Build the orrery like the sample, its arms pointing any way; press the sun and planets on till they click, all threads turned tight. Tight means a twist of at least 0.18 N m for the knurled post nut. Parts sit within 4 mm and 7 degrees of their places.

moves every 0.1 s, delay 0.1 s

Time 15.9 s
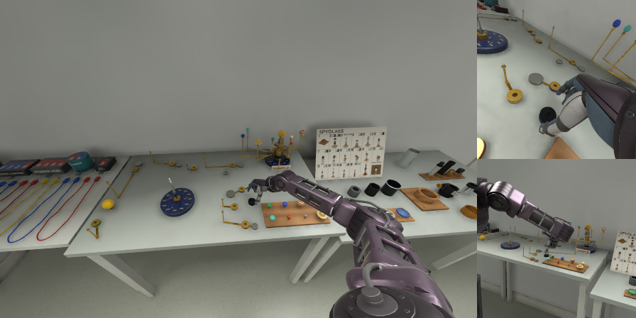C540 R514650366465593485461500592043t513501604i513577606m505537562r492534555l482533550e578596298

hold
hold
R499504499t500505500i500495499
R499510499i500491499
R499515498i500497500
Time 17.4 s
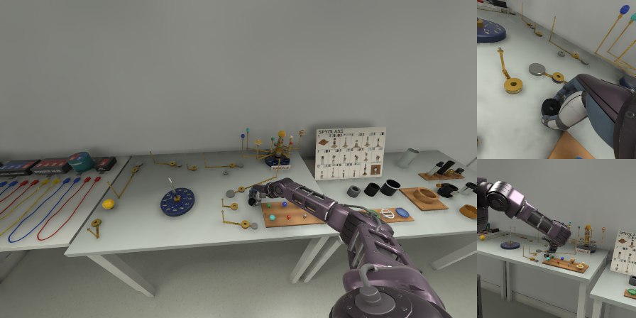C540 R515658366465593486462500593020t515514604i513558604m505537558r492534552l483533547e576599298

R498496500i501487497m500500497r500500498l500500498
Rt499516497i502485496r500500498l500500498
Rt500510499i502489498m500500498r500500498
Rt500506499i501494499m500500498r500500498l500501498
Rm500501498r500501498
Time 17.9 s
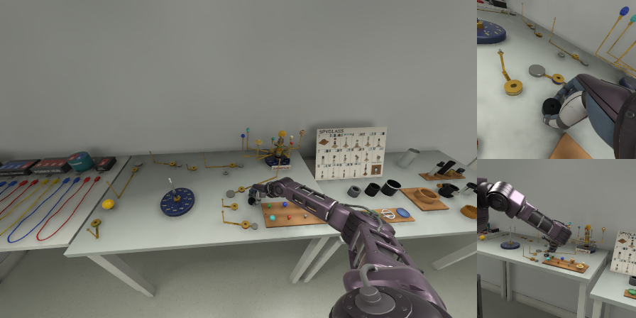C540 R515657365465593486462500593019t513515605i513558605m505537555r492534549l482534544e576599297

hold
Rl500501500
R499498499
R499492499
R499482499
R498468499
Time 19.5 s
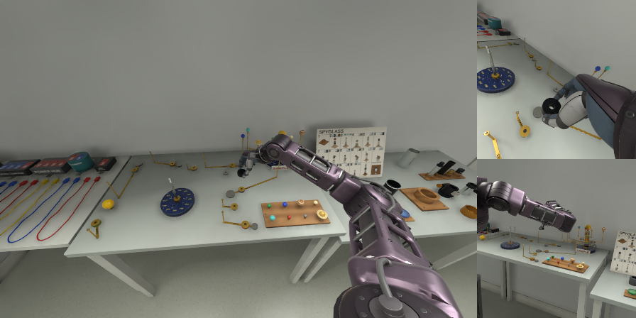C540 R502609365465593487463499593019t515516605i513558605m505538553r491536547l482535543e576584307

R489476499t500510498i501490497
R495488499t500506499i501494499
Rm500500501
Rr500500501l500500501
R499500499
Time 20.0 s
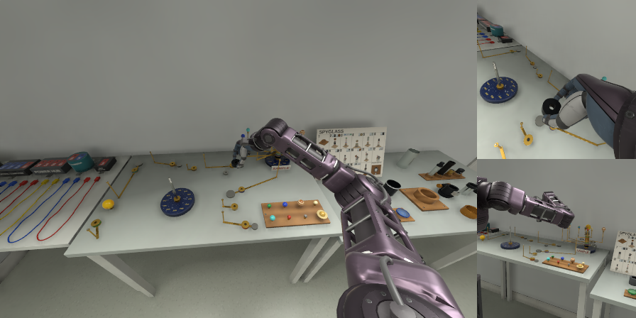C540 R497599365465593487463500593020t515515605i513559605m505538553r491536547l482535543e572581311

hold
hold
B501501501
B507505511
B517514528
B527523545
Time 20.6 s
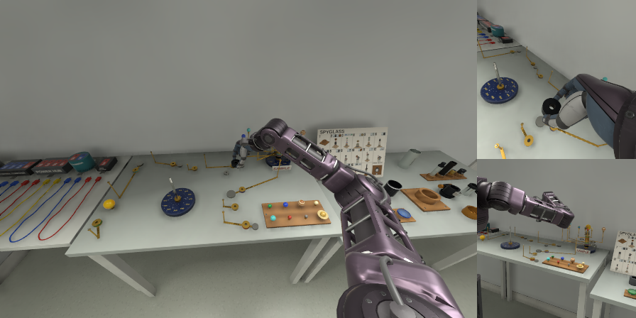C540 R496598366465593487463499593020t515515605i513559605m505538553r492536548l481535544e567581314

B532528554
B532528554
B526523544
B515513527
hold
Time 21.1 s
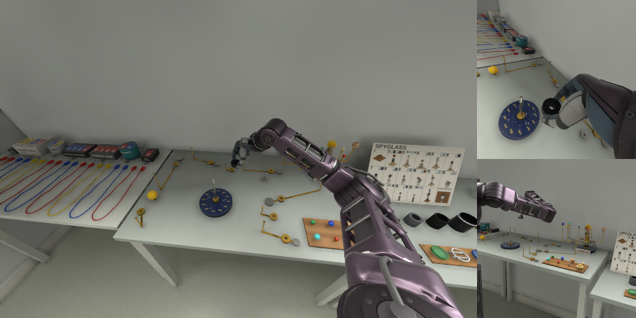C540 R498599365466593486463500593020t515515605i513559605m505538553r492536548l481535544e573581310

hold
hold
hold
hold
hold
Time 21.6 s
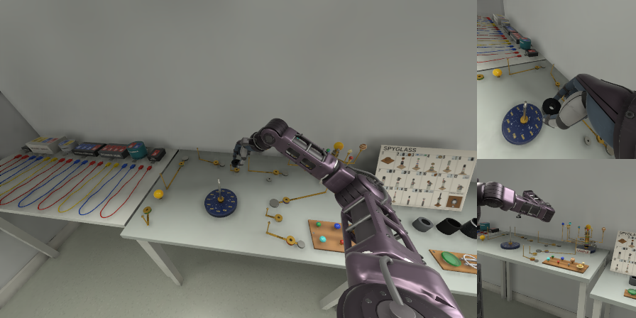C540 R497599365465593487463499593020t515515605i513559605m505538553r492536548l481535544e572581311

hold
hold
R494503498
R485507498
R474514497500501500500
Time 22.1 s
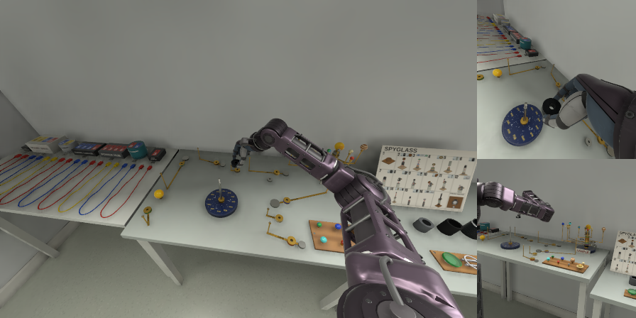C540 R495600365465593487463499593020t515515605i513559605m505538553r492536548l481535544e570582311

R467519497
R465523497500501500500
R467523497
R478521497501501500500
R490516498
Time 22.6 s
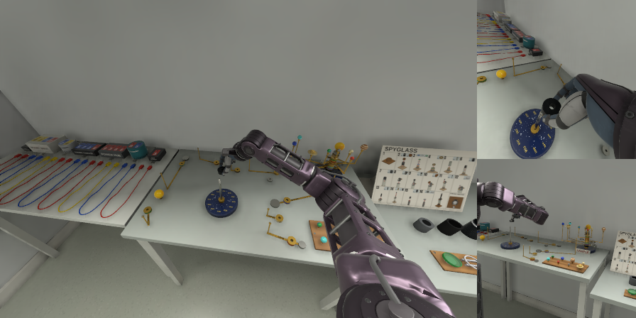C540 R481610364465593487464500593020t515515605i513559605m505538553r492536548l481535544e560588313

R498509498
hold
R500500499
hold
hold
R500502499
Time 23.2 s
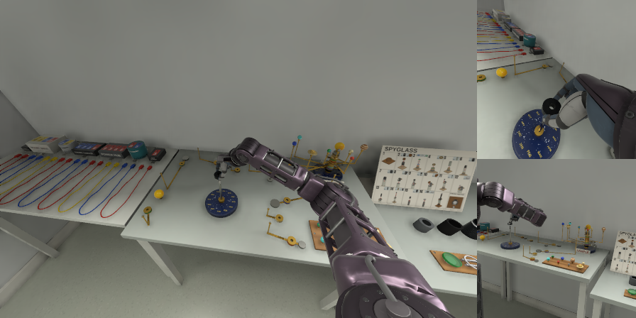C540 R480613364465593488465499594020t515515605i513559605m505538553r492536548l481535544e560590313

R500506498
R500507498499500500500
R499507498
R499509499
R499513499
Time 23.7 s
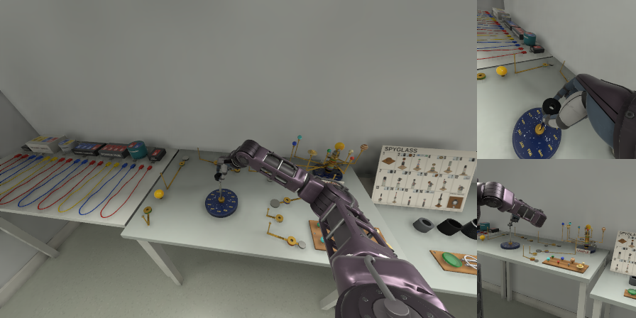C540 R480616364465593487465500594020t515515605i513559605m505538553r492536548l481535544e560591312

R500520499
R499527499
R499534499
R499536499
R499537499
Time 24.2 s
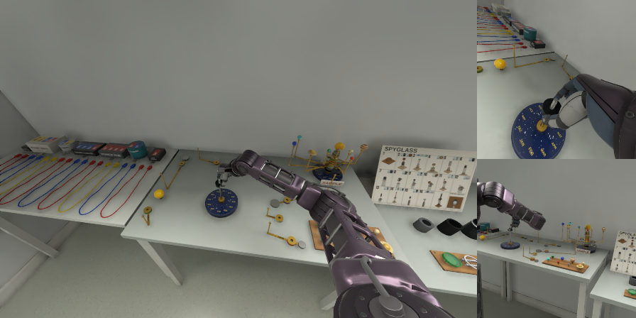C540 R480629364465593487465500594020t514515605i513558605m505538553r492536548l481535544e559597309

R499536499
R500535499
R499532499e497509495
R499525499
R500516499
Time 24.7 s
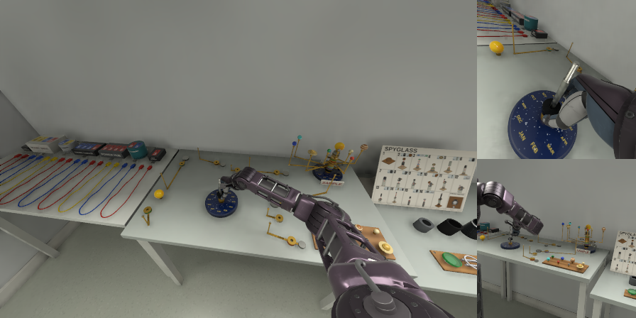C540 R480646364465593487465500594020t514515605i513558605m505538553r492536548l481535544e557602306

hold
R499502499
hold
hold
hold
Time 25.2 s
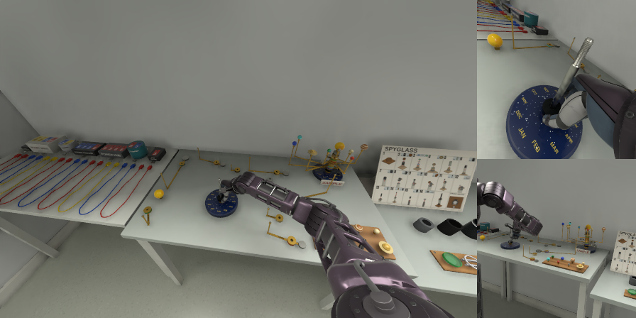C540 R480649364465593487465500594020t514515605i513558605m505538553r492536548l481535544e556603306

Rt500503500i500497499
Rt499500500i500499500
Rt500498500i500502500
Rt500496500i500504500
Rt500490500i500513500m500499502r500500501l500500501
